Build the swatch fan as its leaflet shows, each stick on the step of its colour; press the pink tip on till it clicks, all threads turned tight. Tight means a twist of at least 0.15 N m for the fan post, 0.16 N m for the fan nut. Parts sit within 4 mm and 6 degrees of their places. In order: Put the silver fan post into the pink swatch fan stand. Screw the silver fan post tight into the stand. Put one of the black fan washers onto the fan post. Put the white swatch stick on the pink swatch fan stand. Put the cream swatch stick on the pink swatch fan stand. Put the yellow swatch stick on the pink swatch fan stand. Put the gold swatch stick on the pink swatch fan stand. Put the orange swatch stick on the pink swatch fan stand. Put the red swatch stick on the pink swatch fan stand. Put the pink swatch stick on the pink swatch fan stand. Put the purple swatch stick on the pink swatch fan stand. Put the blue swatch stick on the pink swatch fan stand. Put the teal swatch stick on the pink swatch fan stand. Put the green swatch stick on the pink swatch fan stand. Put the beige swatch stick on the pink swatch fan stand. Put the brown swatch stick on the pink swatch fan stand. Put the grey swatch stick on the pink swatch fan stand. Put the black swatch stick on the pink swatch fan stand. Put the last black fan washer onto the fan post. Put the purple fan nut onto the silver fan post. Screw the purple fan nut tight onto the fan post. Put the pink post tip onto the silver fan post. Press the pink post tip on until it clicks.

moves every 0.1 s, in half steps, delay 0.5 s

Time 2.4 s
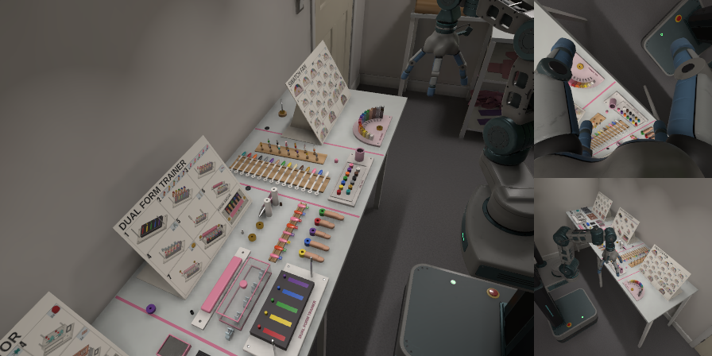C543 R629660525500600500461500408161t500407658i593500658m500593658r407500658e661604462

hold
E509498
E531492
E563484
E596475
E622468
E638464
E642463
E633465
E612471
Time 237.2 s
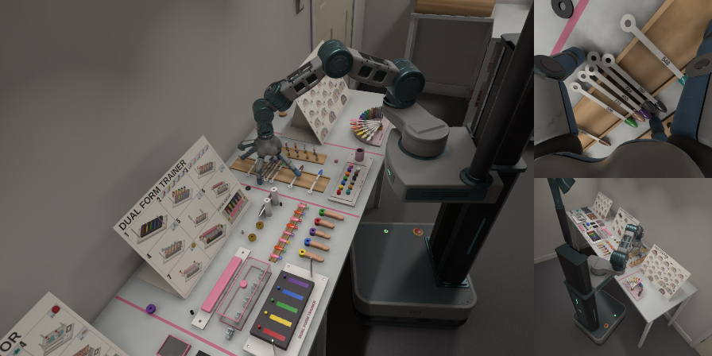C543 R483735510500600500549500587141t500420657i624500638m500580658r376500638e544632519

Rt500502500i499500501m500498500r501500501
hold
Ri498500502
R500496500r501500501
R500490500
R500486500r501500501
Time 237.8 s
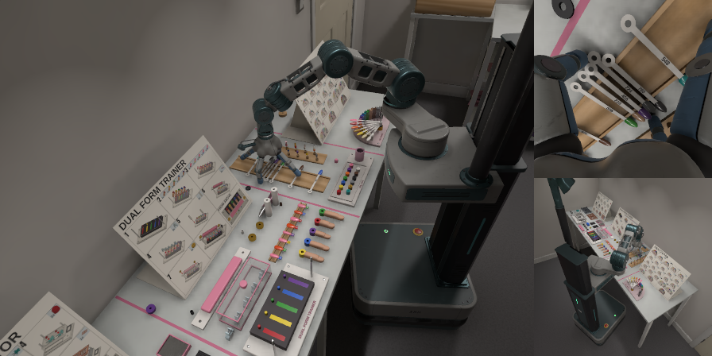C543 R483735510500600500549500587132t500426657i623500639m500576657r377500639e544632519

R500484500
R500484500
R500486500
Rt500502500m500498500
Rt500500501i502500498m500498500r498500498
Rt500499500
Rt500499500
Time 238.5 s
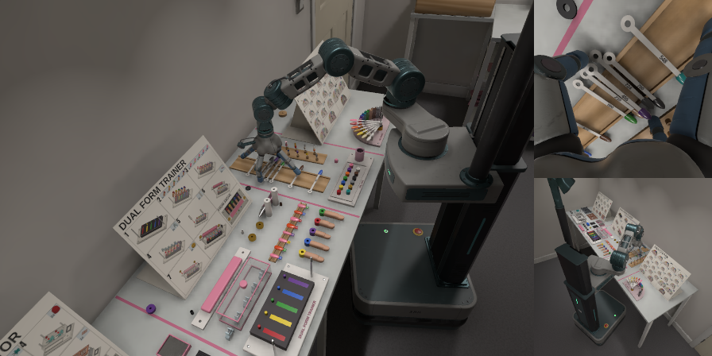C543 R483732510500600500549500587132t500426657i622500640m500577657r378500640e545631519

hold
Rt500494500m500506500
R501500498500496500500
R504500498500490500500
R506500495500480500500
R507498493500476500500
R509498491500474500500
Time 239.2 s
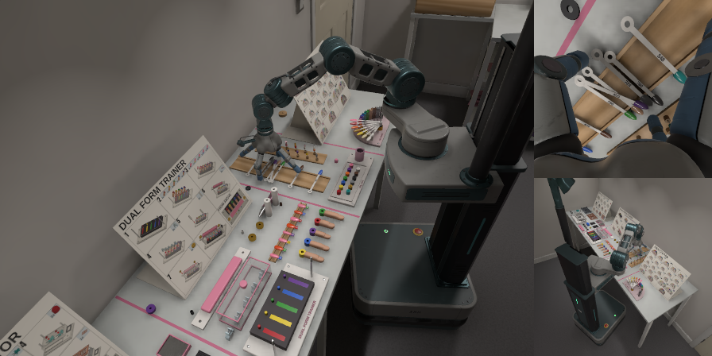C543 R483730510500600500549500587129t500426657i624500638m500574657r376500638e546630519

R507498493500476500500
R506498495500480500500
R505500496498484499500
R504500498498490499500
R501500498500494500500
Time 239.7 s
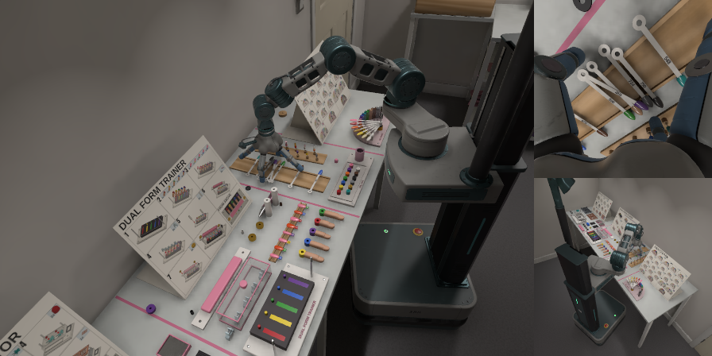C543 R484730509500600500535500594140t500420658i624500638m500579658r376500638e547629518

hold
hold
hold
R502504501
R502510501
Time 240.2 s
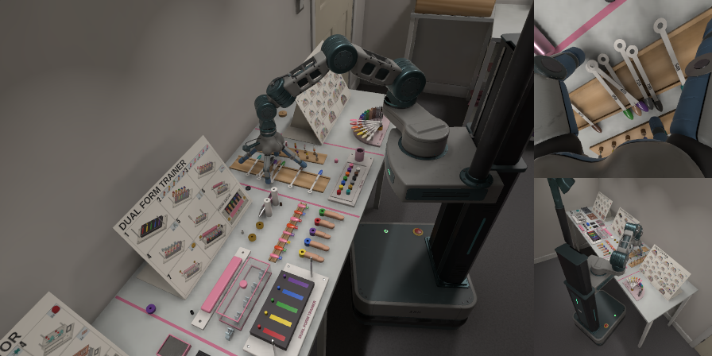C543 R486730508500600500521500598140t500420658i624500638m500580658r376500638e547628518

R500516500
R500518500
R500514500500498500500
R500508500
hold
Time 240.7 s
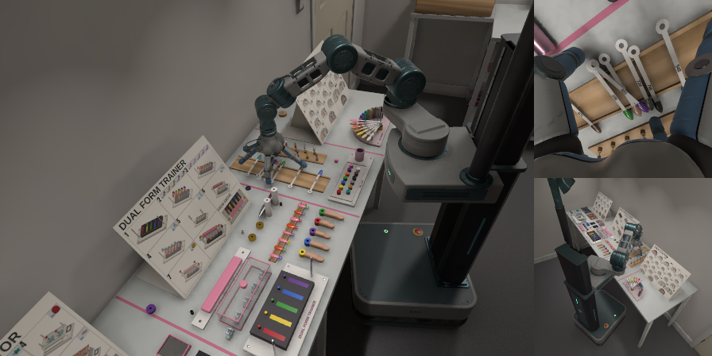C543 R486731508500600500520500598140t500420658i624500638m500580658r376500638e547629518

hold
R501500498
hold
hold
hold
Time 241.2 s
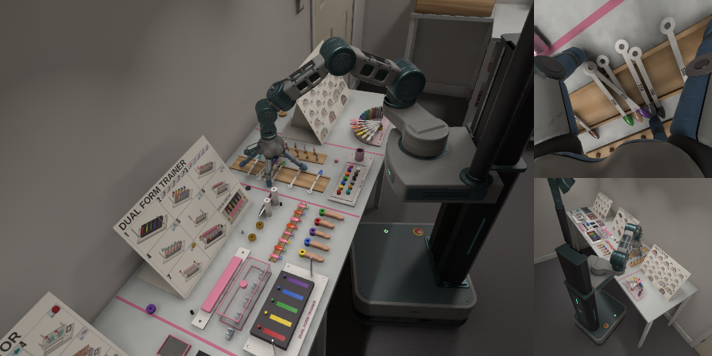C543 R486734508500600500519500598140t500420658i624500638m500580658r376500638e546630518

Rt500505500m500495500
hold
Rt500505500m500495500
Rt500501500m500498500
Ri499500501r501500501
hold
Rt500501500i498500501m500498500r502500501
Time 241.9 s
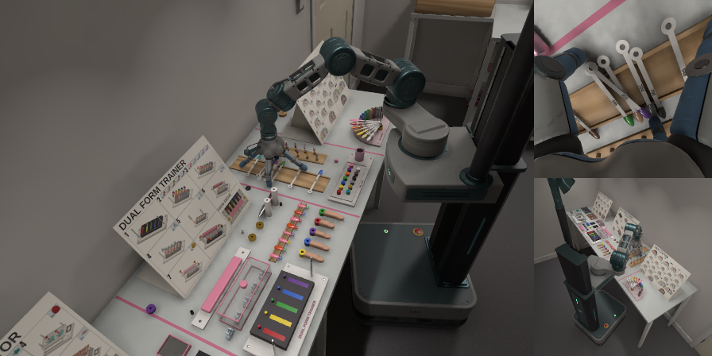C543 R486734508500600500519500598134t500424658i624500638m500577658r376500638e546630518

Ri499500501r501500501
Ri499500501r502500501
Ri498500502r502500502
hold
R500498500i499500500
R500494500i501500499
R500488500i500500499
R500484500i499500501r499500499
R500484500i499500501
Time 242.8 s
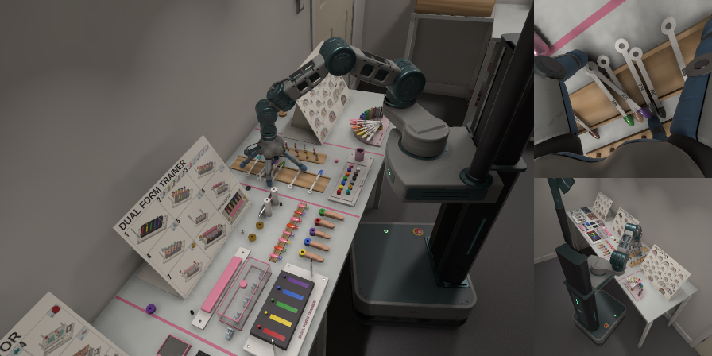C543 R486734508500600500519500598132t500425657i621500641m500575657r379500641e546630518

R500484500
R500488500r501500501
Rr501500501
hold
Rr499500499
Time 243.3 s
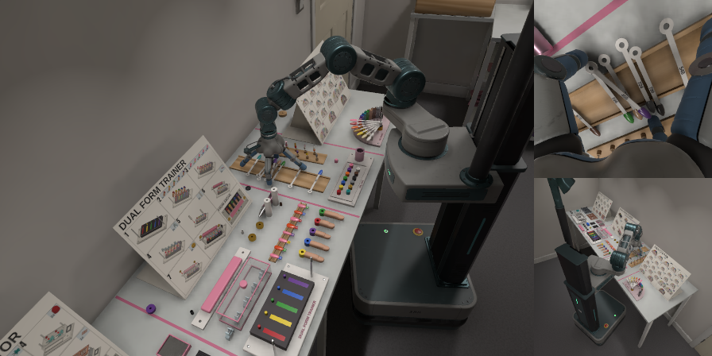C543 R486731508500600500519500598132t500425657i620500641m500575657r379500641e547628518

hold
R500494500
R502482501
R512464504500496500500r501500501e521484505
R529448508500492500500e540468509
R550436513500486500500e560454513
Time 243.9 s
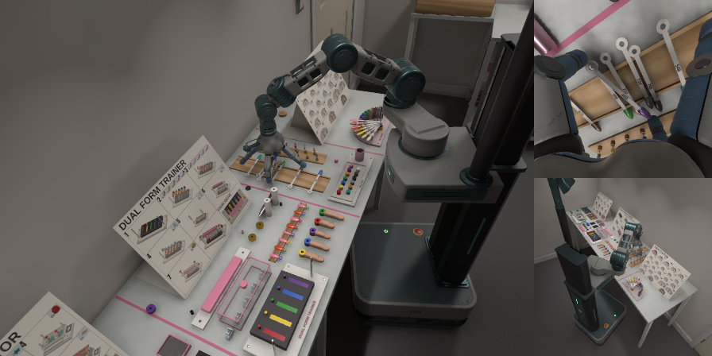C543 R486730508500600500519500598132t500425657i620500642m500575657r380500641e547628518

R569434519501478498500r499500499e573448515
R583440524501472498500
R593448528500470497500
R597458532500470497500
R600468536500470497500
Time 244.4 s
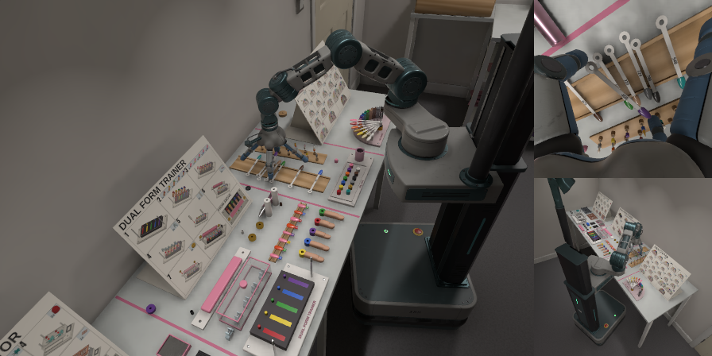C543 R490721509500600500515500599132t500425657i620500642m500575657r379500641e556621520

R600476538501468498500
R599484543500468500500
R598490549500468497500
R596492555500466497500
R594496558500466497500
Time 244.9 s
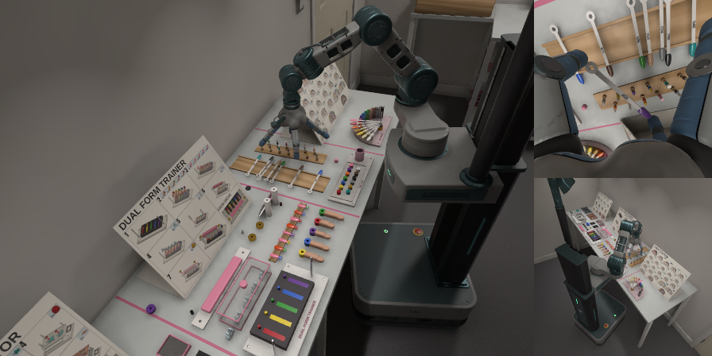C543 R513707516500600500489500599132t500425657i620500642m500575657r378500640e580607525

R591500562500468497500
R589502565501468498500
R588502566501466498500
R587504568501466498500
R584506569501468498500
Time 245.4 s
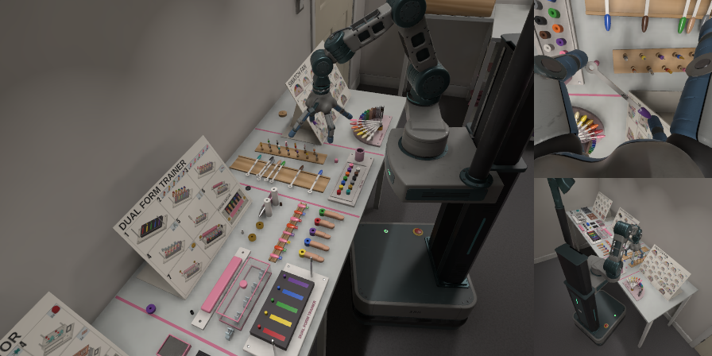C543 R537703528500600500462500592132t500425657i620500642m500575657r378500640e599600528

R581506569500468500500
R581506566501468498500
R574506562501470498500
R563506554501474498500
R549504544501480498500
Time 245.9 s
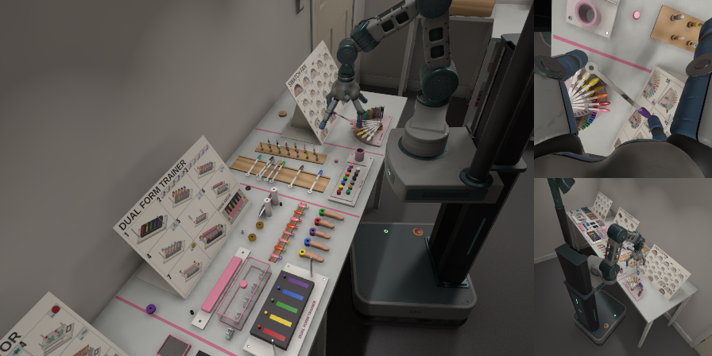C543 R561704545500600500435500576132t500425657i620500642m500575657r378500640e617597530

R539502535501484498500
R529502525501488498500
R518502515500492500500
R510502510
hold
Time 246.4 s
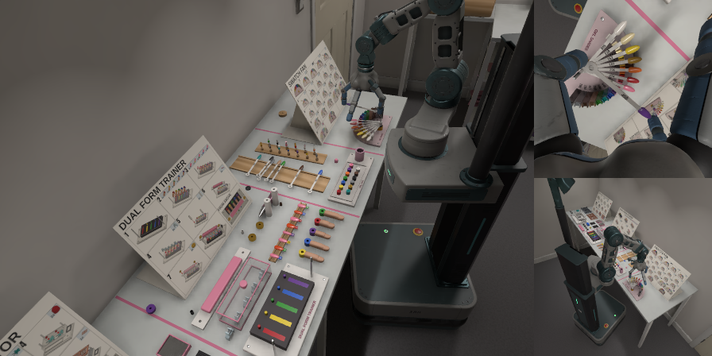C543 R582705564500600500415500553132t500425657i620500642m500575657r378500640e629596530

hold
R498498499501500498500
hold
R500500500
hold
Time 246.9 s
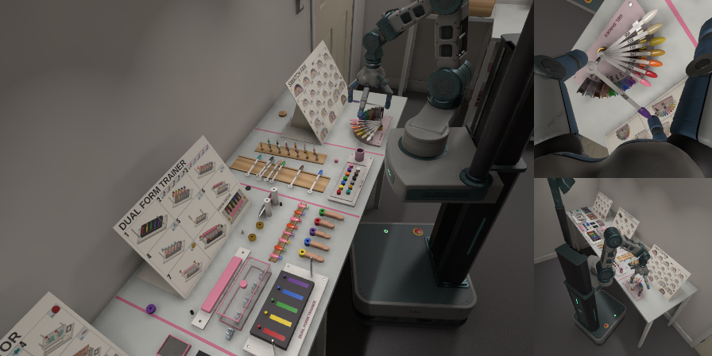C543 R588706569500600500411500546132t500425657i620500642m500575657r378500640e630596531

R500504500
R498510499499498502500
R497518500499496502500
R499524502
R500526500500498500500e492512511
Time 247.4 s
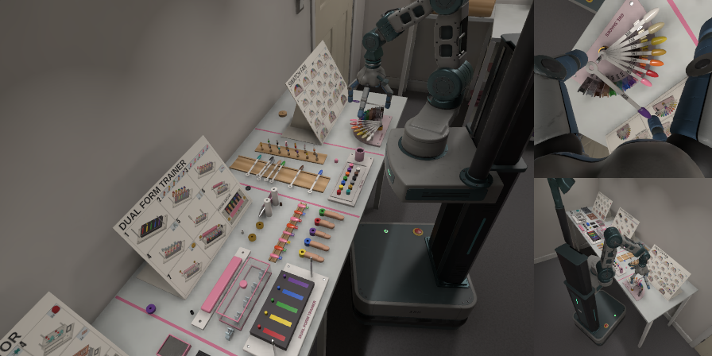C543 R588706569500600500411500546132t500425657i620500642m500575657r378500640e630596530

R500524500
R501520498
R499516502
R500512500
R501508498
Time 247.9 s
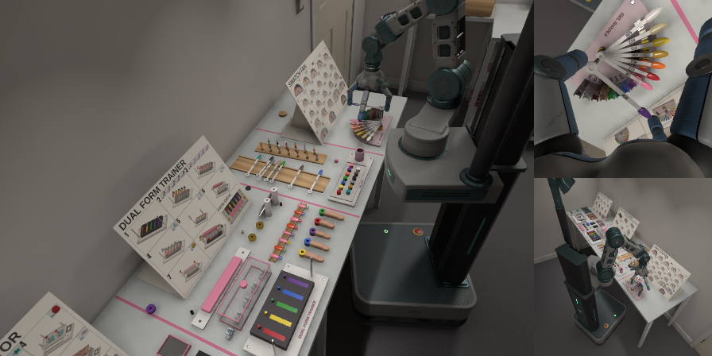C543 R587711569500600500410500544132t500425657i620500642m500575657r378500640e628598533

hold
hold
R500500500
hold
hold
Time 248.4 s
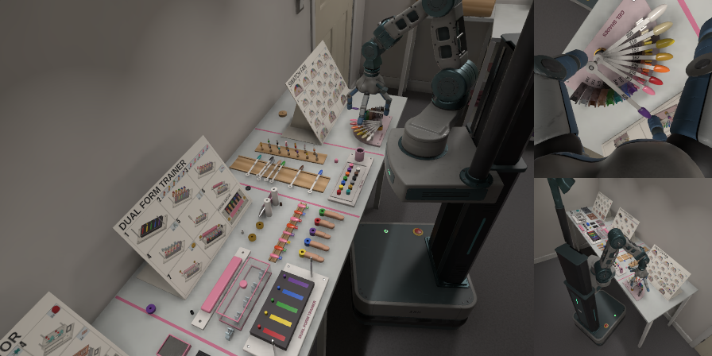C543 R588715569500600500410500544132t500425657i620500642m500575657r378500640e626599535

R500508500
R500518500
R500528500
R500532500
R500530500
R500524500
R500516500
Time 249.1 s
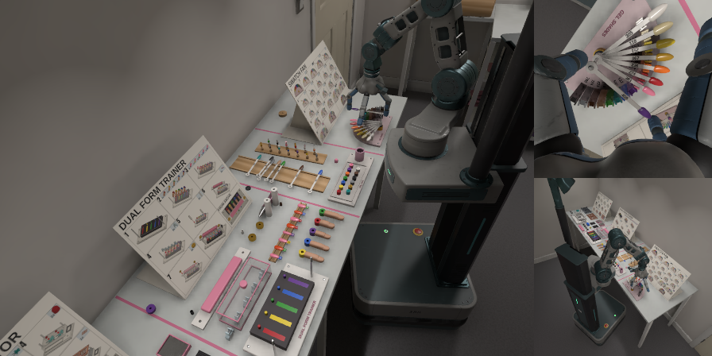C543 R588716569500600500410500544132t500425657i620500642m500575657r378500640e625599535

R501510498
hold
R500502500
hold
hold
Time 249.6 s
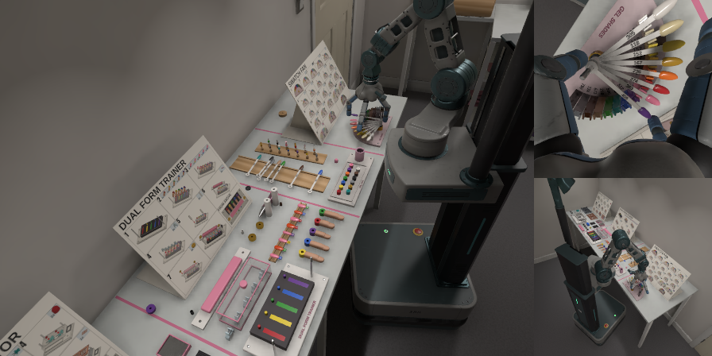C543 R588723569500600500410500544132t500425657i620500642m500575657r378500640e621601539

hold
Rm500499500
Rt500499500m500501500
Rt500496500m500504500
Rt500495500m500505500
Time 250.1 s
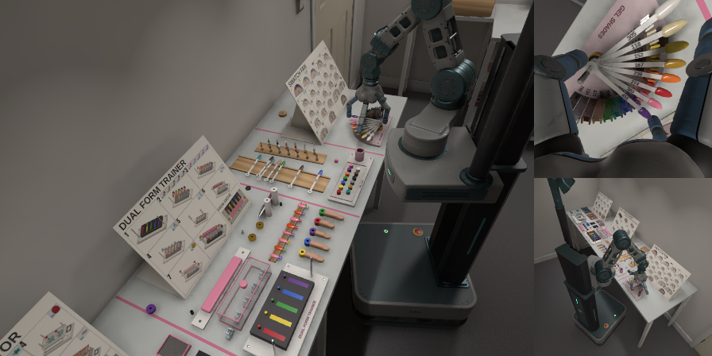C543 R588725569500600500410500544132t500425657i620500642m500575657r378500640e620602540

Ri501500499
Ri502500498r499500499
Ri503500497r498500498
hold
Ri502500498
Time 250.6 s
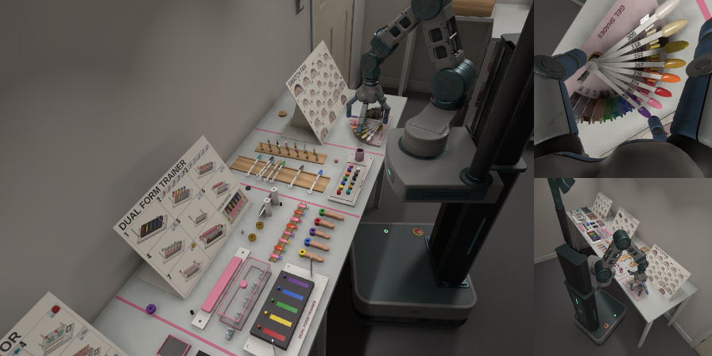C543 R588725569500600500410500544136t500422657i620500642m500577657r378500640e620602540

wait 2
R500488500
R500472500
R500450500
R498436499
R493440493500504500500
